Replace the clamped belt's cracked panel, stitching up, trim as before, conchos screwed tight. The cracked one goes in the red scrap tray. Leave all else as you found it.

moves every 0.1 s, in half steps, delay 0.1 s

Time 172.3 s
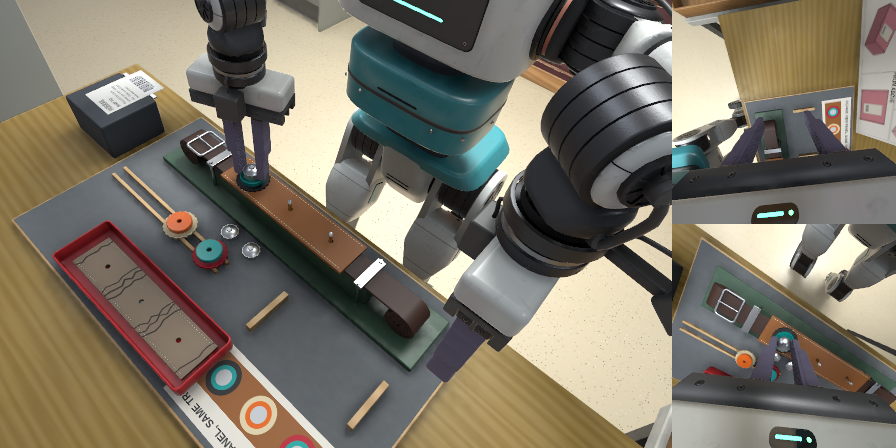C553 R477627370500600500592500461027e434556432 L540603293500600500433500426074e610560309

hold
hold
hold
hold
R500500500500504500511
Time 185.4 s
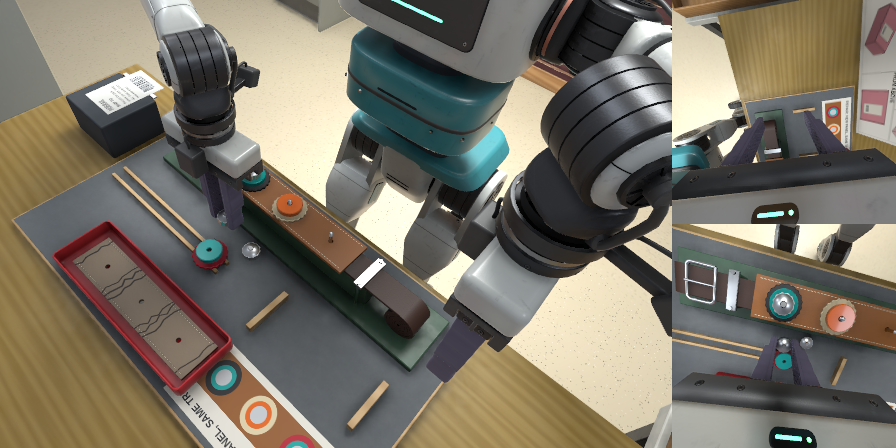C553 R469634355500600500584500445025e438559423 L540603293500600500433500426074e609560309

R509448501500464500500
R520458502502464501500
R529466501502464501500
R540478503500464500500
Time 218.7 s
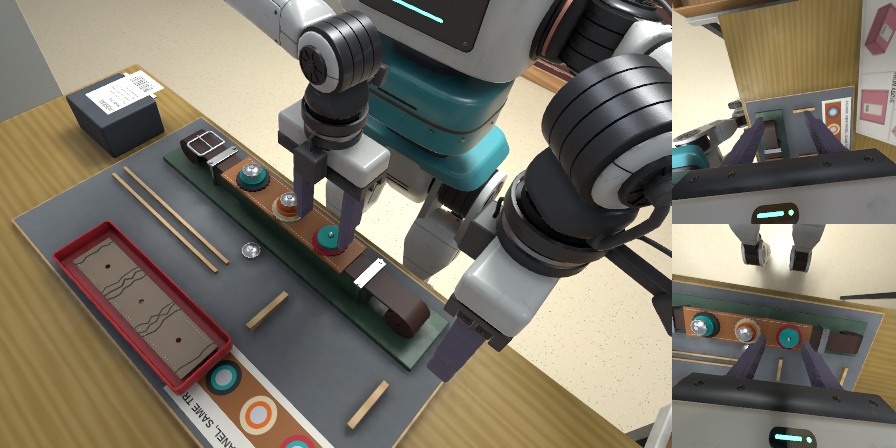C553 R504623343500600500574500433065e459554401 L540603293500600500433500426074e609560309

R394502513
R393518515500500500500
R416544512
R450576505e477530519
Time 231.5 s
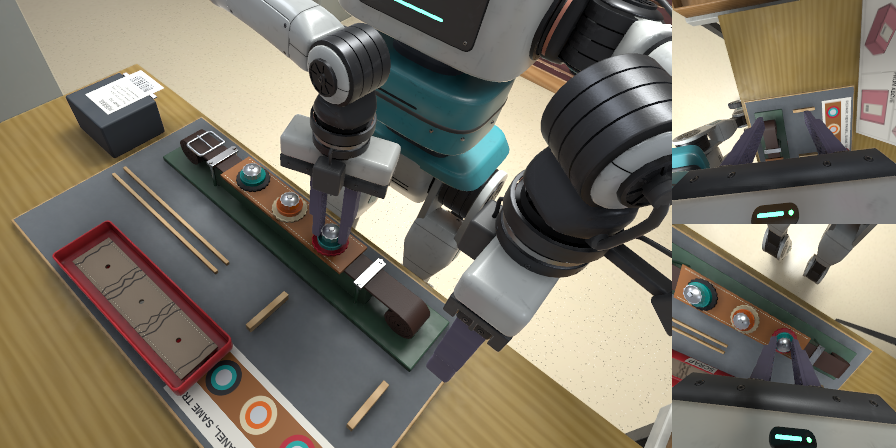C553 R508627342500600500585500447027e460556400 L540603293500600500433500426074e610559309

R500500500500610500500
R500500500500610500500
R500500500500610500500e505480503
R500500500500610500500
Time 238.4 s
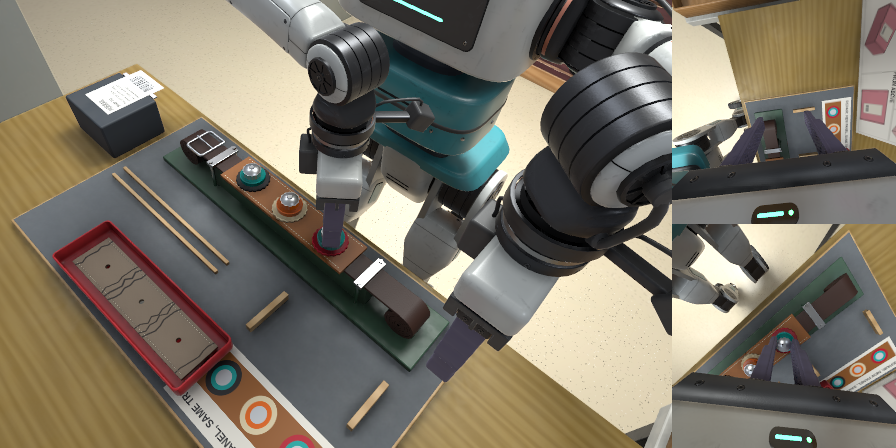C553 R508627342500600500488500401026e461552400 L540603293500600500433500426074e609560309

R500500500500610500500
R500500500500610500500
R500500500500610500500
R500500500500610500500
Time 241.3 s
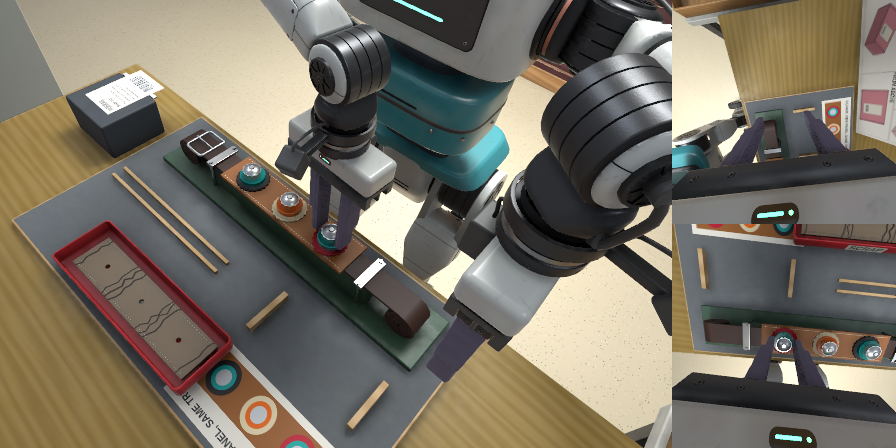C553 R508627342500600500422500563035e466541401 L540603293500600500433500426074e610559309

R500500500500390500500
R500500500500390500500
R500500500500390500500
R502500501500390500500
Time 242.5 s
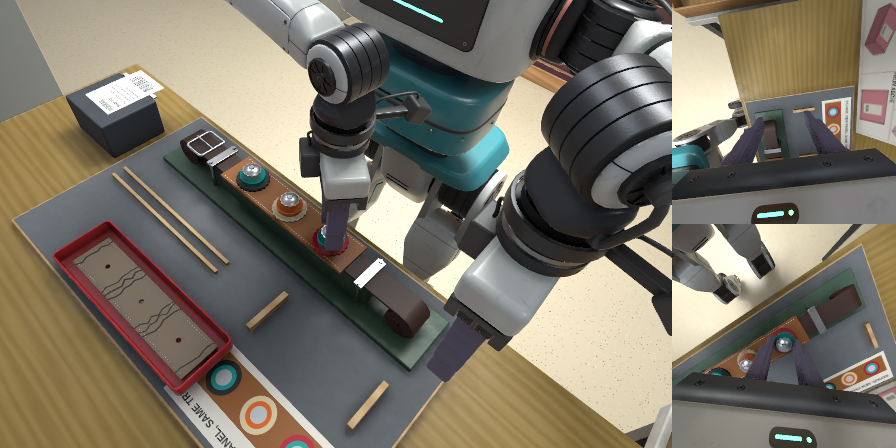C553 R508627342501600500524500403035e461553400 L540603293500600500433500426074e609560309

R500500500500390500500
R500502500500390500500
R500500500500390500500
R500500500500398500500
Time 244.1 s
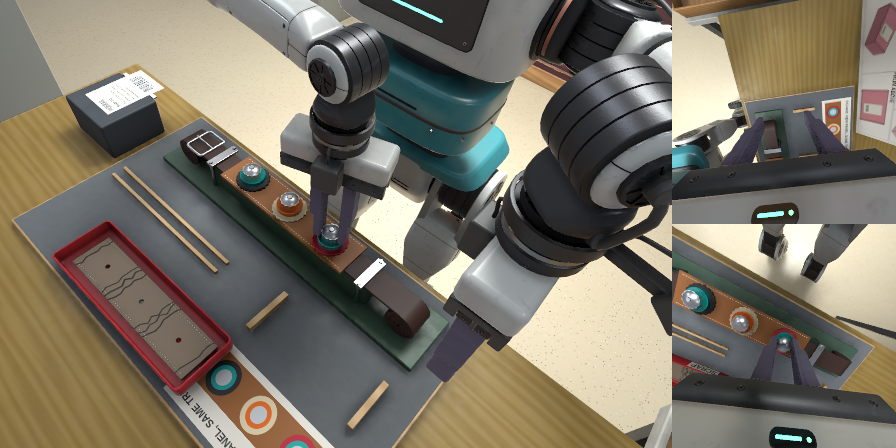C553 R508627342501600500588499453025e460557400 L540603293500600500433500426074e609560309

R500500500502594501500
R500500500500594500500
R500500500500594500500
R500500500500590500500
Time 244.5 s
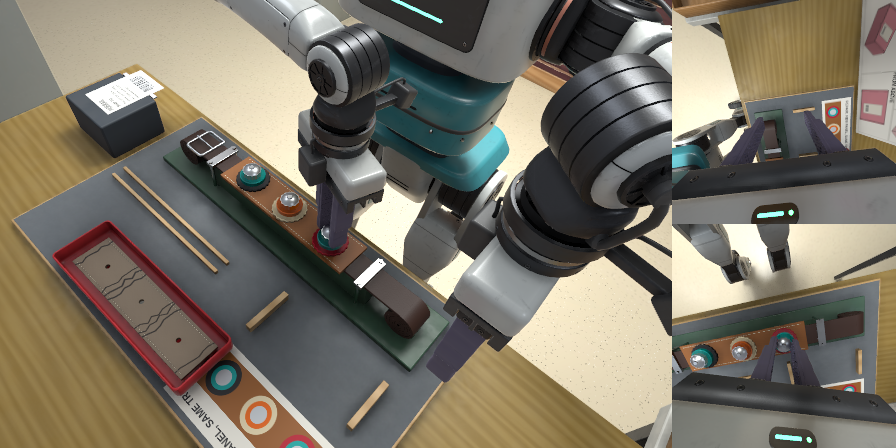C553 R508627342500600500538500408026e460555400 L540603293500600500433500426074e609560309

R500500500500558500500
hold
hold
hold
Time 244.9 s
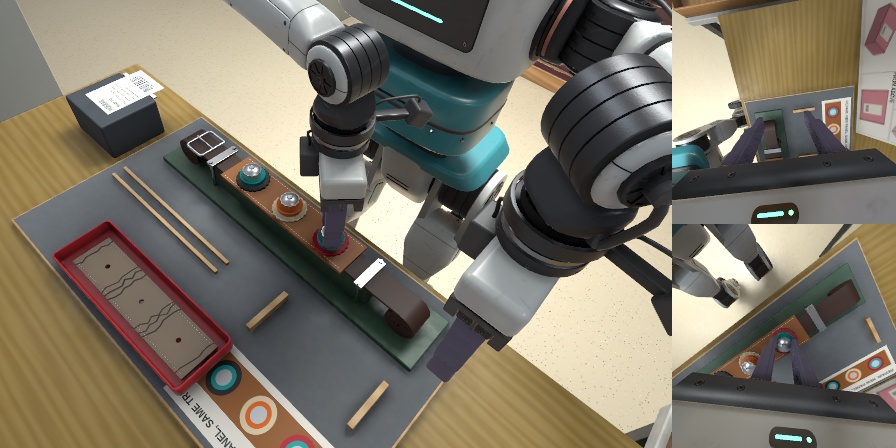C553 R508627342501600500507500400025e461554400 L540603293500600500433500426074e609560309

R500500500500550500500
R500500500500588500500e506480501
R500500500500568500500
hold
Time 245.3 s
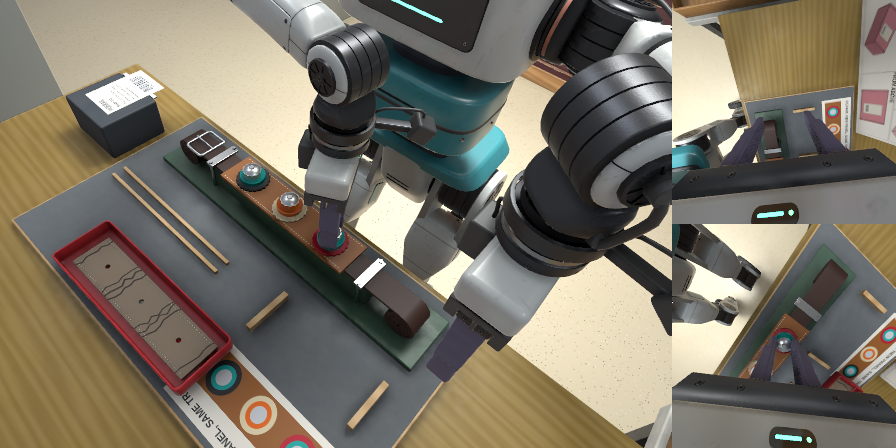C553 R508627342500600500470500404027e461552400 L540603293500600500433500426074e609560309

hold
R498500499500504500492
R498500499500504500511
hold
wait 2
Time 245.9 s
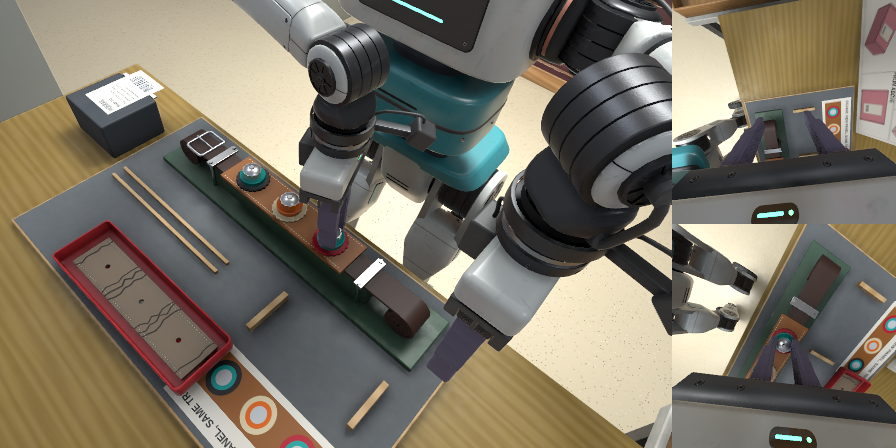C553 R508627342501600500466500406030e461551401 L540603293500600500433500426074e609560309

R500498500
R502486501
R502470501500500500540
R499450502500500500540
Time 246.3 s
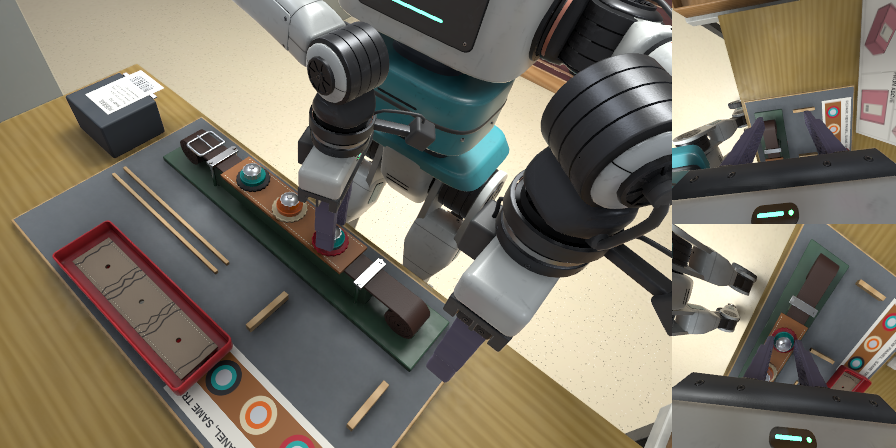C553 R508626342501600500464500407038e461550401 L540603293500600500433500426074e609560309

R494434506500500500531
R473432526
R453442547
R437456562
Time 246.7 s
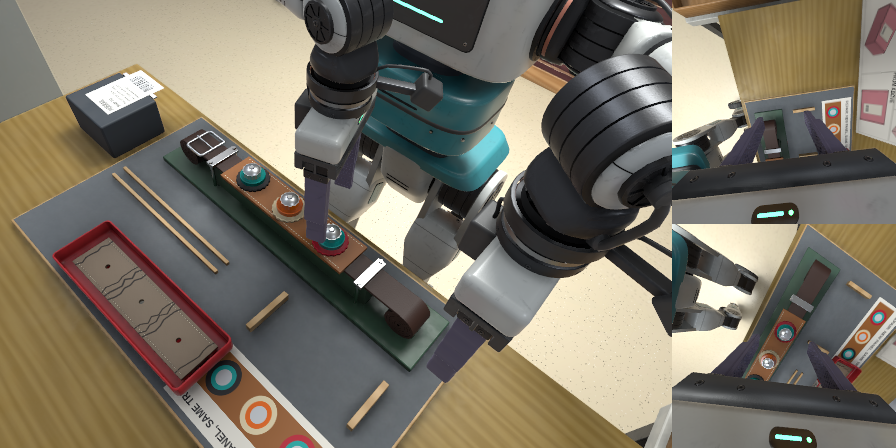C553 R506613344500600499464500407090e460544404 L540603293500600500433500426074e609560309

R431466568
R432470566502500501500
R438472561
R454482545
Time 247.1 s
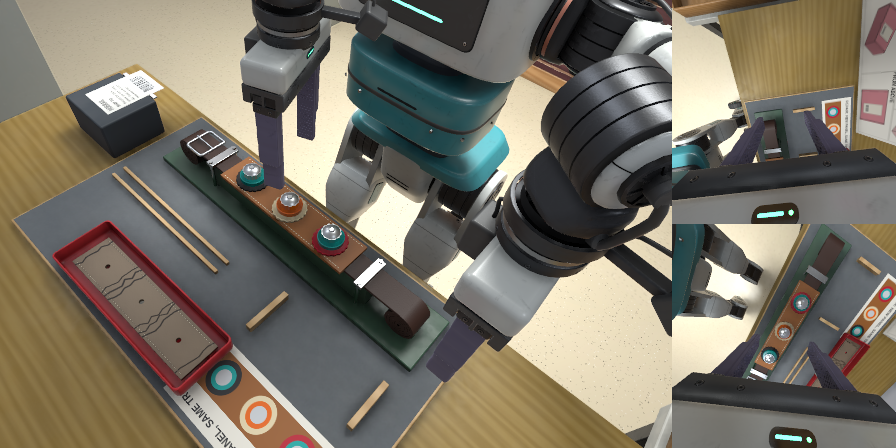C553 R491604358500600499464499407090e447541419 L540603293500600500433500426074e609560309

R472490527
R487494513
R494496506
hold
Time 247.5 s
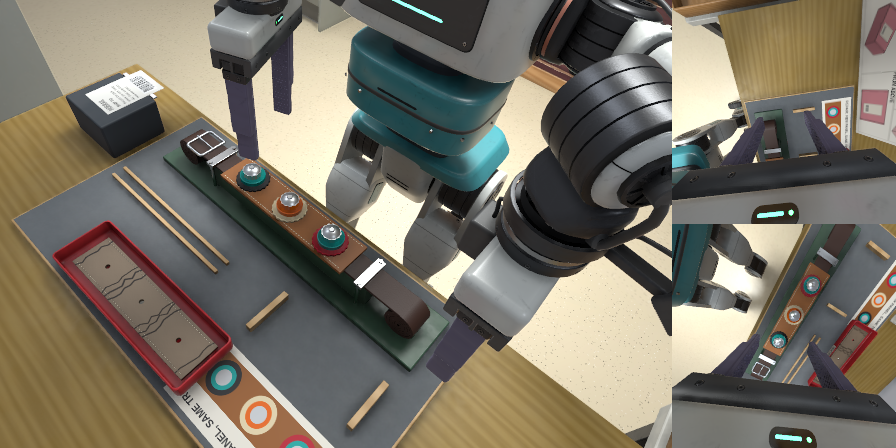C553 R484602365500600499464499407090e442541427 L540603293500600500433500426074e609560309

hold
hold
hold
hold
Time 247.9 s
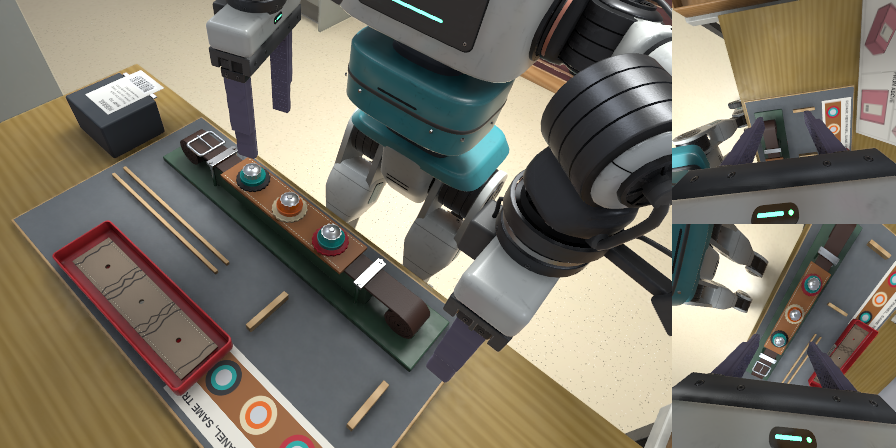C553 R484601366500600500464500407090e442541427 L540603293500600500433500426074e609560309

hold
hold
hold
hold
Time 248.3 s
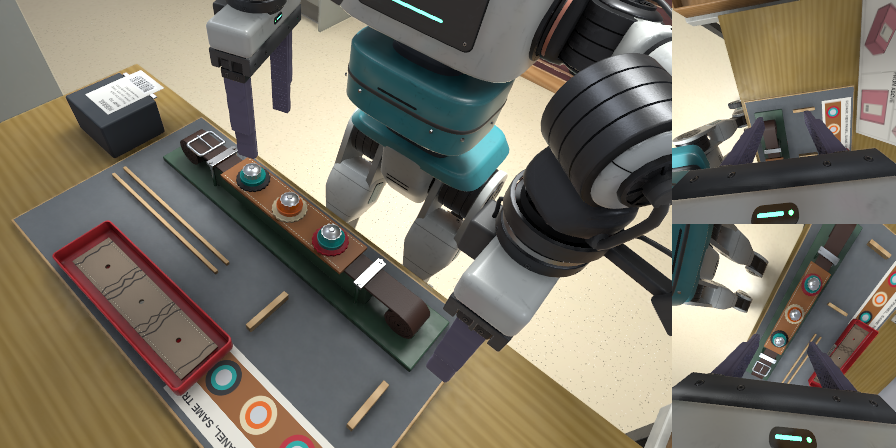C553 R484601366500600500464500407090e442541427 L540603293500600500433500426074e609560309

done
